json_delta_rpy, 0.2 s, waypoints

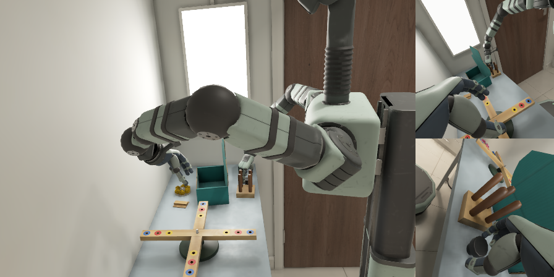R 400 -427 28, 0 1 -100, 39 92 0, 28, tips 13 11 105, 13 67 105, 5 37 62, -8 34 56. L 441 141 332, -46 -12 -88, -25 97 0, 53, tips 12 -7 105, 20 -72 106, 6 -72 105, -9 -34 55. Base. Camera 102 844 720, 33 -88 -34, -94 -32 -8

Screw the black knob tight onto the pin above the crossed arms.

{"right": {"position": {"x": 0.2, "y": -0.1, "z": 0.1}, "grip": 0.31, "thumb": {"thumb_x": 0.0, "thumb_y": 3.5, "thumb_z": 0.0}, "index": {"index_x": 0.0, "index_y": -3.5, "index_z": 0.0}, "middle": {"middle_x": 0.0, "middle_y": 0.0, "middle_z": 0.8}, "ring": {"ring_x": 0.0, "ring_y": -0.2, "ring_z": 0.4}}, "left": {"position": {"x": 0.7, "y": -0.1, "z": -0.2}, "thumb": {"thumb_x": 0.3, "thumb_y": 0.5, "thumb_z": 0.0}, "index": {"index_x": -0.2, "index_y": 0.6, "index_z": 0.0}, "middle": {"middle_x": 0.0, "middle_y": 0.1, "middle_z": 0.0}, "ring": {"ring_x": 0.0, "ring_y": -0.1, "ring_z": -0.4}}}
